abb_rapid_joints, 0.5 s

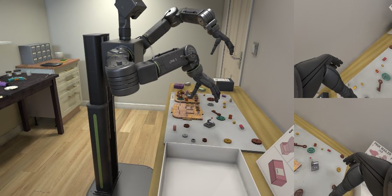R joints 86 76 -76 129 69 -74 63, 460 -256 1018, -4 14 -99, 100 -7 -5, 81, tips 13 -10 103, 18 89 104, 3 90 105, -11 90 102, -24 88 86. L joints 134 20 -116 90 97 -67 66, 567 44 1164, 0 0 -100, -100 0 0, 81, tips 13 10 103, 18 -89 104, 3 -90 105, -11 -90 102, -24 -88 86. Torso joints 693. Base. Camera 348 -1101 1314, -15 93 -35, 99 16 0
T_ROB_R: MoveAbsJ [85.8,75.8,-76.2,129.4,69.4,-74.2,62.7], vmax, fine, tool0;
T_ROB_R: g_MoveTo 80.6;
T_ROB_R: Set_thumb [12.5,-10.4,103.3];
T_ROB_R: Set_index [17.7,89.0,104.3];
T_ROB_R: Set_middle [3.3,89.6,105.3];
T_ROB_R: Set_ring [-10.5,89.9,102.2];
T_ROB_R: Set_little [-23.7,87.8,85.8];
T_ROB_L: MoveAbsJ [133.7,20.4,-115.6,89.7,96.9,-67.1,66.5], vmax, fine, tool0;
T_ROB_L: g_MoveTo 80.6;
T_ROB_L: Set_thumb [12.7,10.3,103.3];
T_ROB_L: Set_index [17.7,-89.0,104.3];
T_ROB_L: Set_middle [3.3,-89.5,105.2];
T_ROB_L: Set_ring [-10.5,-90.1,102.1];
T_ROB_L: Set_little [-23.7,-87.9,85.7];
Set_torso [693.4];
Set_base [0.0,0.0,0.0];

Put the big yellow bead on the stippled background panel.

T_ROB_R: MoveAbsJ [111.0,74.4,-104.2,130.5,66.3,-73.6,68.9], vmax, fine, tool0;
T_ROB_L: MoveAbsJ [133.8,20.4,-115.5,89.6,97.0,-67.1,66.4], vmax, fine, tool0;
